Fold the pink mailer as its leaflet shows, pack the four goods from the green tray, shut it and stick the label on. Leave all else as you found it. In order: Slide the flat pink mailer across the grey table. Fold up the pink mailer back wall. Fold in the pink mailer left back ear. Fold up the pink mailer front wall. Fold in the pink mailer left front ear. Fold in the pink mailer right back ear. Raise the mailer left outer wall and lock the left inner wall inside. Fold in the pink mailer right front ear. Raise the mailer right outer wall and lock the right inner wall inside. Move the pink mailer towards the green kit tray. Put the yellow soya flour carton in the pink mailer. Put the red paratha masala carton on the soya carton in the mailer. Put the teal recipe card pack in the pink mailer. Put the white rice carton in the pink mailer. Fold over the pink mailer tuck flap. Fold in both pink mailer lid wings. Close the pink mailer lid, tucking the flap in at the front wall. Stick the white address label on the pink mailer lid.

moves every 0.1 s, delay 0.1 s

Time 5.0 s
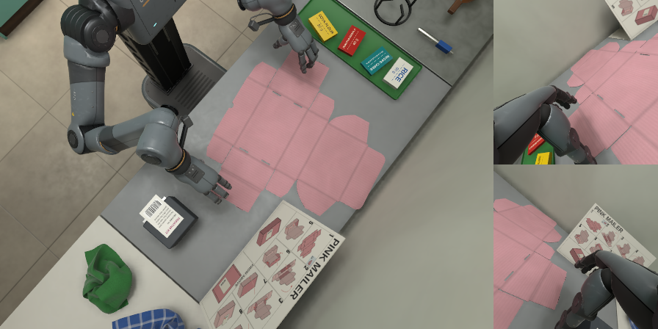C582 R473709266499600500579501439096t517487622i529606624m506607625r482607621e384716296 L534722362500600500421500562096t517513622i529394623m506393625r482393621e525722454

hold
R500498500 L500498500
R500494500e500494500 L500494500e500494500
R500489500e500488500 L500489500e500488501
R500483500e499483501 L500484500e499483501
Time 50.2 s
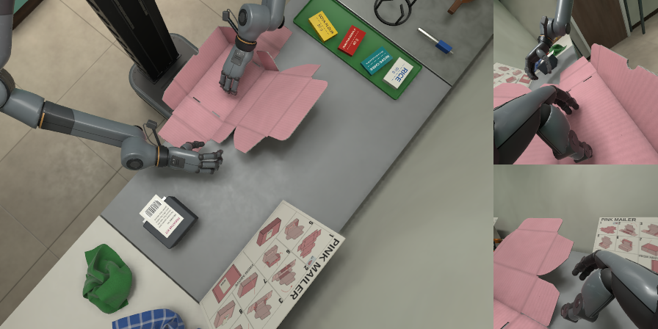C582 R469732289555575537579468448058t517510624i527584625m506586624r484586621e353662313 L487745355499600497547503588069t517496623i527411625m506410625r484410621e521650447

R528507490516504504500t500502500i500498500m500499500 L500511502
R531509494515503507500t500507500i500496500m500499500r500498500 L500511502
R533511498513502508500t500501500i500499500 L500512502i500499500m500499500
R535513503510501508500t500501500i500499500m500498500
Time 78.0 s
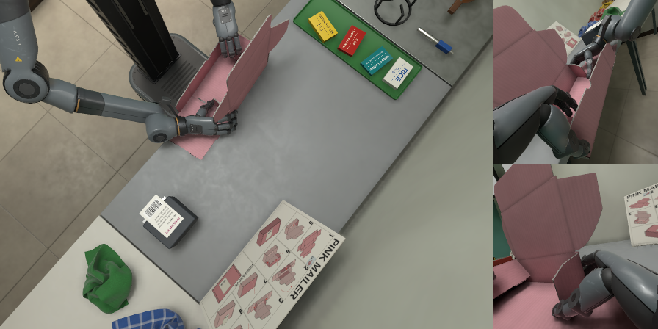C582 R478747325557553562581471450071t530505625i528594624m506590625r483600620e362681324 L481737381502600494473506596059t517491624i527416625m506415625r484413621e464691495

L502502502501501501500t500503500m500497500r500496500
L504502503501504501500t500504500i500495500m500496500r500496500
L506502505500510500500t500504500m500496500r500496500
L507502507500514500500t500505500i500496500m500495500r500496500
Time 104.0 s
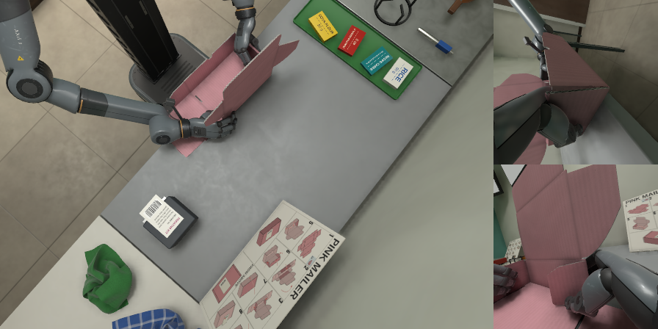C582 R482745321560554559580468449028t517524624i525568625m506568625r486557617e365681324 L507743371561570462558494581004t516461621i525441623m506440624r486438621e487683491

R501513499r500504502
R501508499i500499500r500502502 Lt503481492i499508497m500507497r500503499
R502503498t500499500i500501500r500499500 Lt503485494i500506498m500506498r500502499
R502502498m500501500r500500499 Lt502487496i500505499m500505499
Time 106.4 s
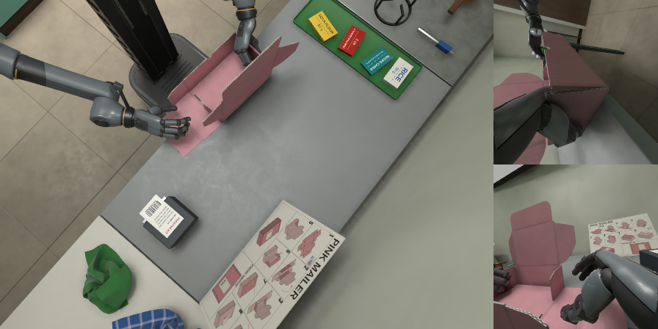C582 R442734318574557535563461433059t517509623i527585625m506585625r484585621e326674347 L507743370559571462559494581006t516462622i525440623m506439624r486438621e488682491

R479497509486494497500t500504500i500497500m500498500r500496500
R485499512485493498500t500501500i500498500m500498500r500498500
R489500514484492498500t500503500m500499500r500497500
R491500515483491498500t500507500i500496500m500498500
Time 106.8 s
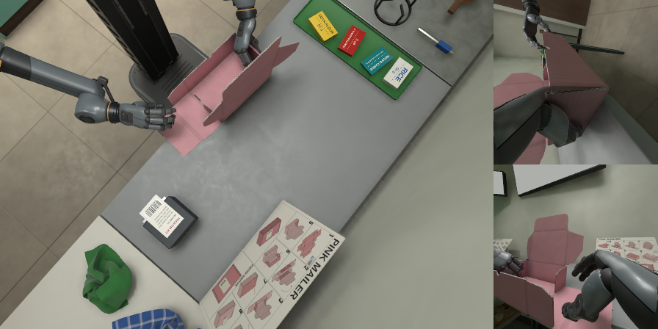C582 R433733322573562529567445450053t517513623i527582625m506583625r484581621e320668351 L507743370559571462559494581006t516462622i525440623m506439624r486438621e488682491

R491500515483491498500t500503500i500496500m500495500r500497500
R491500515484491498500t500502500i500498500m500498500
R491501515484491498500i500498500m500498500
R493502517485492498500t500499500i500499500r500498500
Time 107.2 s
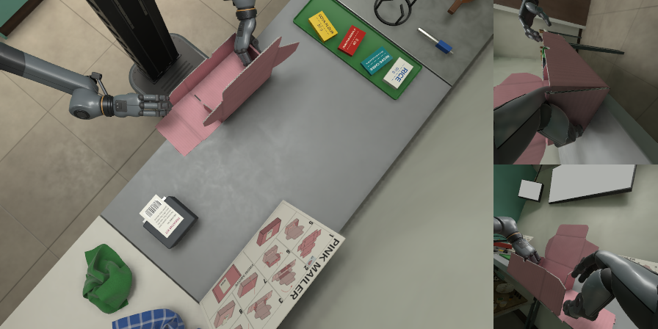C582 R429732329572566522570433475046t517517623i526578625m506580625r485578621e317666353 L507743370559571462559494581006t516462622i525440623m506439624r486438621e488682491

R496503520486492498500t500504500i500497500m500498500r500495500
R501506526488493498500t500501500i500498500m500497500r500498500
R506509531490494497500t500504500i500495500m500495500r500495500
R510511536493495496500t500504500i500495500m500495500r500496500
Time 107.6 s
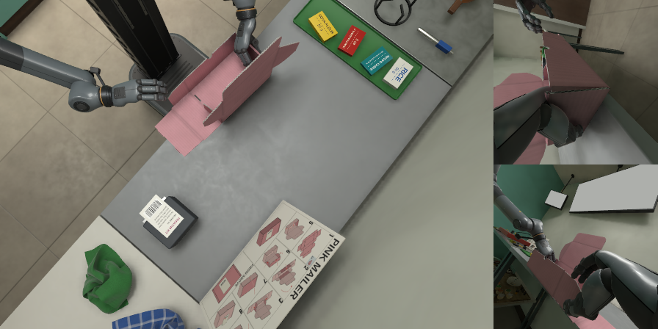C582 R427734338571568516570428495042t517518623i526576625m506578625r485575621e316665356 L507743370559571462559494581006t516462622i525440623m506439624r486438621e488682491

R513512538494495496500i500495500m500495500r500495500
R517511538495495496500t500504500i500495500m500495500r500496500
R522509537496496497500t500504500i500495500m500495500r500495500
R529505535497497498500t500504500i500495500m500495500
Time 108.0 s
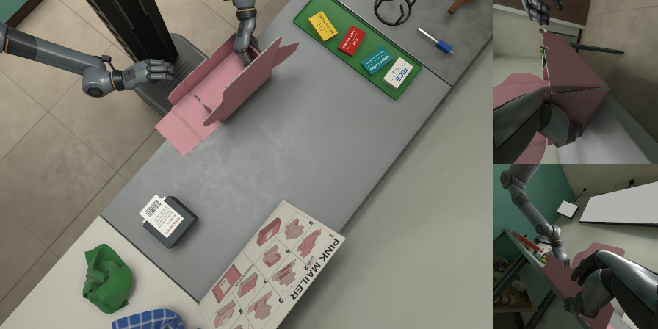C582 R433739357575565514564424509031t517522624i526570625m506571625r485569621e318671363 L507743370559571462559494581006t516462622i525440623m506439624r486438621e488682491

R535503534t500504500i500495500m500494500r500496500
R540500532t500504500m500495500r500497500
R543499530t500504500i500497500m500496500r500497500
R546498529t500504500
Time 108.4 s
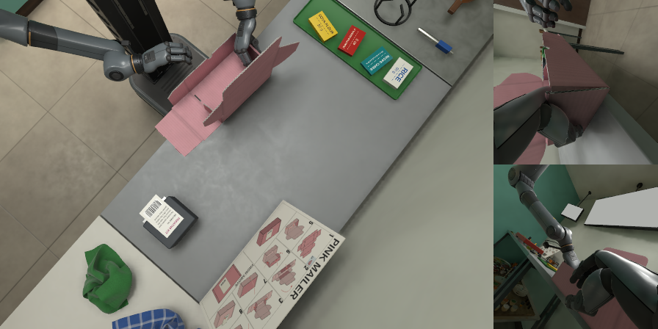C582 R449740371575564514563423512021t517527624i525564625m506565625r486565621e325680369 L507743370559571462559494581006t516462622i525440623m506439624r486438621e488682491

R544498525500500500500t500503499i500497499m500498499
R531499511t500501500i500499500m500499500
R517500497t500501500
R510501491
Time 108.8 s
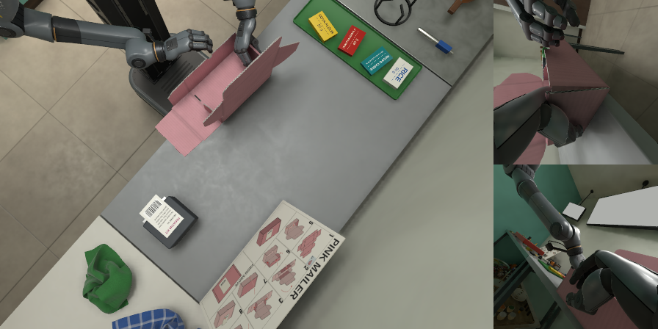C582 R464739380575564514563423512016t517530623i525562624m506563624r486563621e336689373 L507743370559571462559494581006t516462622i525440623m506439624r486438621e488682491

R508501490
R506501493
hold
hold
